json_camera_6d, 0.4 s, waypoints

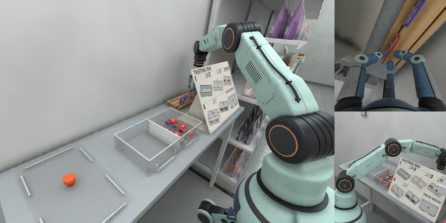R 173 -140 1007, -8 88 46, -78 -35 53, 20, tips 0 -18 147, 15 9 147, -16 9 147. Base. Camera 413, 8 -88 -47
{"arm": {"position": [0.173, -0.140, 1.007], "rotation": [-0.624, 0.316, -0.715, -0.777, -0.347, 0.525], "gripper": 0.020, "thumb": [0.000, -0.018, 0.147], "index": [0.015, 0.009, 0.147], "middle": [-0.016, 0.009, 0.147]}, "base": [0.000, 0.000, 0.000]}

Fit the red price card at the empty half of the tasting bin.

{"arm": {"position": [0.171, -0.126, 1.009], "rotation": [-0.631, 0.313, -0.710, -0.771, -0.350, 0.531], "gripper": 0.020, "thumb": [0.000, -0.018, 0.147], "index": [0.015, 0.009, 0.147], "middle": [-0.015, 0.009, 0.147]}, "base": [0.000, 0.000, 0.000]}
